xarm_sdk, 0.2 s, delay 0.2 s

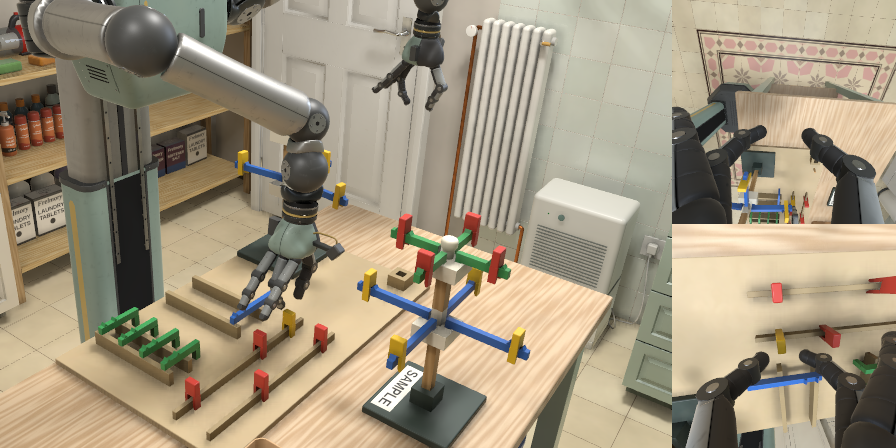R 570 -173 95, 0 -12 -99, 2 -99 12, 34, tips 0 -26 145, 23 102 129, 0 25 147, -23 102 129. L 478 403 296, -1 -1 -100, 100 0 -1, 40, tips 0 30 145, 23 -101 130, 0 -28 147, -23 -100 131. Base. Camera 1214 -1026 795, -49 74 -46, 82 57 6
right.set_servo_cartesian([570.0, -173.4, 95.1, 173.0, -0.1, 1.1])
right.set_gripper_position(227)
right.move_thumb(0.0, -26.3, 144.9)
right.move_index(23.0, 102.1, 129.3)
right.move_middle(0.0, 25.2, 146.5)
right.move_ring(-23.0, 102.2, 129.0)
left.set_servo_cartesian([478.3, 403.4, 295.9, -179.7, 0.5, 90.1])
left.set_gripper_position(269)
left.move_thumb(0.0, 29.8, 144.7)
left.move_index(23.0, -101.5, 130.3)
left.move_middle(0.0, -27.8, 146.6)
left.move_ring(-23.0, -100.2, 131.4)
base.move(0.0, 0.0, 0.0)

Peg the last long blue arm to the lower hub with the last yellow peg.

right.set_servo_cartesian([569.4, -173.5, 88.9, 172.9, -0.2, 0.9])
right.set_gripper_position(203)
right.move_thumb(0.0, -23.3, 144.9)
right.move_index(23.0, 102.0, 129.4)
right.move_middle(0.0, 22.2, 146.5)
right.move_ring(-23.0, 101.6, 129.8)
left.set_servo_cartesian([478.1, 403.7, 295.7, -179.7, 0.4, 90.2])
left.move_thumb(0.0, 29.3, 144.6)
left.move_index(23.0, -103.0, 129.6)
left.move_middle(0.0, -28.2, 146.6)
left.move_ring(-23.0, -103.5, 128.1)
base.move(-0.1, 0.0, 0.0)
